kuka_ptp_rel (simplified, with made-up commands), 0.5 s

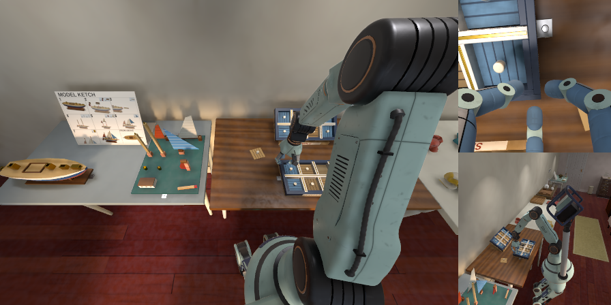R joints 23 26 119 5 29 -69, 372 -167 74, -1 -1 -100, 75 66 -1, 26, tips 0 -21 147, 18 10 146, -18 11 147. Torso joints 274. Base. Camera 43 193 713, 56 -14 -82, -24 -97 0

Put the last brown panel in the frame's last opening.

PTP_REL {A1 -10.69, A2 6.05, A3 -13.45, A4 -2.82, A5 6.71, A6 7.37}
GRIP(26.3)
